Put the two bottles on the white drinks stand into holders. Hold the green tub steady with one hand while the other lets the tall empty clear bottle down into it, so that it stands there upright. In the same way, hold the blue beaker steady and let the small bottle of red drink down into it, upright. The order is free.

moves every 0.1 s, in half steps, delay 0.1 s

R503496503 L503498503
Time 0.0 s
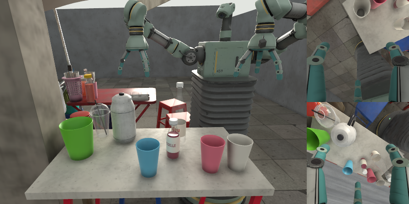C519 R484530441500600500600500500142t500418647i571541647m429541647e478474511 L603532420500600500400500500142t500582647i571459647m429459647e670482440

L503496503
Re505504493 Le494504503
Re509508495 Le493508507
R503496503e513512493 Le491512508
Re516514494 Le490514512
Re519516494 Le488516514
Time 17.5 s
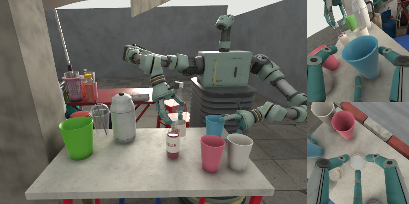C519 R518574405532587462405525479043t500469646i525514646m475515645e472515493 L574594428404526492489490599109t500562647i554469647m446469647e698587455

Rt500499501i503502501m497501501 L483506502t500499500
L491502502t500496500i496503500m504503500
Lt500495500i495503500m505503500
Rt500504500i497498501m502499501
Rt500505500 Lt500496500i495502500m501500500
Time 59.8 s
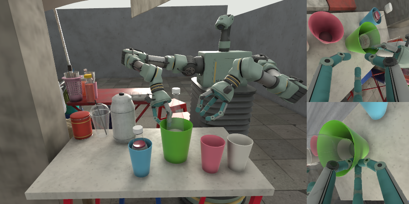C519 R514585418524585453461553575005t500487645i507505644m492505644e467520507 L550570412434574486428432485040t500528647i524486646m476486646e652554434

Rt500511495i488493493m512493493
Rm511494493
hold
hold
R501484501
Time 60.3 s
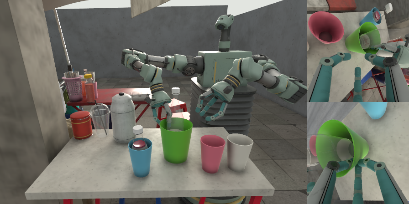C519 R514586418524585453461553575002t500488645i506504644m494505644e467520507 L550570412434574486428432485040t500528647i524486646m476486646e652554434

R501470501
R500446503500506500500
R496428504500512500500t500511495i489493493m510493494e501490507
R490412509500520500500
R482402513499528501500
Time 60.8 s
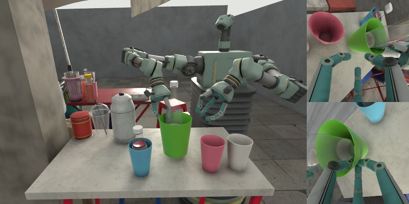C519 R513575418521585452465552578002t500489646i506504644m494505644e467519509 L550570411434574486428432485040t500528647i524486646m476486646e652554434

R472400520499534501500
R464406522500540500500
R457418524500542500500
R451430523500544500500m511493493
R444442519500546500500
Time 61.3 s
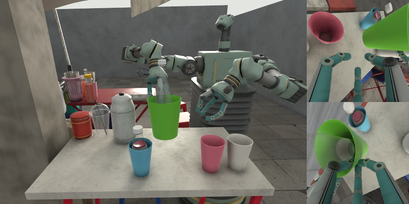C519 R506558422509585448486552584001t500489646i506504644m494504644e467517513 L550570412434574486428432485040t500528647i524486646m476486646e652554434

R440452512500546500500
R438464503501548501500
R438474494501548501500
R437484485501548501500
R437492476500546500500e511470476
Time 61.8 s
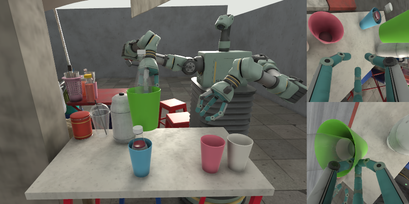C519 R490550422489586450519551584001t500489646i506504644m494504644e468511515 L550570411434574486428432485040t500528647i524486646m476486646e652554434

R438498468499546501500
R439504463499546501500
R438510459499546501500
R440514458499546501500
R440520458499546501500
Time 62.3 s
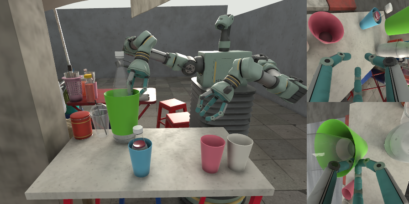C519 R477552415474586456543551574001t500489646i506504644m494504644e470505509 L550570411434574486428432485040t500528647i524486646m476486646e652554434

R440524458499546501500
R438528462499546501500
R438532468499546501500
R439538475499546501500
R438540483499544501500
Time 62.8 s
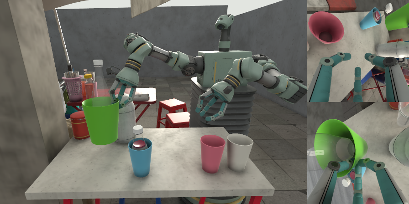C519 R462559406460586469568551553001t500489646i506504644m494504644e476500494 L550570411434574486428432485040t500528647i524486646m476486646e653554434

R438544492499544501500
R438544500499544501500
R439546510499546501500
R440546517499546501500
R442544526499546501500
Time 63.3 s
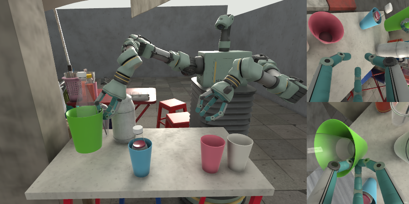C519 R449569406452586482581551530001t500489646i506504644m494504644e478503487 L550570411434574486428432485040t500528647i524486646m476486646e653554434

R445542529500544503500e503536468
R455534528500540503500e504532469
R464526525499534501500
R472516520499524501500
R477508516499514501500
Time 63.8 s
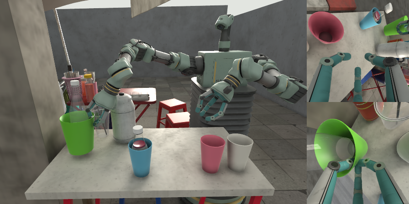C519 R437578411449586498586551503001t500489646i506504644m494504644e479509481 L550570411434574486428432485040t500528647i524486646m476486646e653554434

R484502512
hold
R498496504
hold
hold
hold
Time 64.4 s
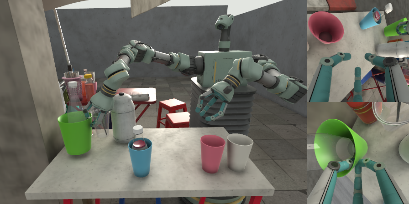C519 R435579412448586499586552501001t500489646i506504644m494504644e479510481 L550570411434574486428432485040t500528647i524486646m476486646e653554434

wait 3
R504494502
hold
hold
R505510506
R510526507
R508534509
R507530505t500508496i492495495m508495495
R504518504500500500500t500503498i497498498m503498498
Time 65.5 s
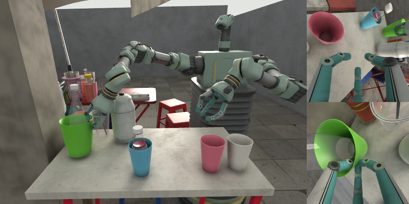C519 R436583413448586499586552501001t500489646i506504644m494504644e478512481 L550570411434574486428432485040t500528647i524486646m476486646e653554434

R504506502t500499500i501500500m499500500
Rt500498500i502501500m498501500
Rt500497500i503502500m497502500
Rt500496500i503503500m497503500 L501498501
Rt500494500i507504502m493504502
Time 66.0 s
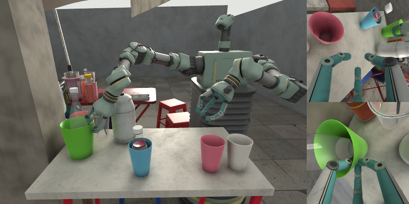C519 R436586413449586499586551501007t500485646i509505644m492505644e478513480 L550570411434574486428432485040t500528647i524486646m476486646e653554434

Rt500496500i507504502m493504502
Ri506503502m494503502
Rm496502501
Ri502501501
hold
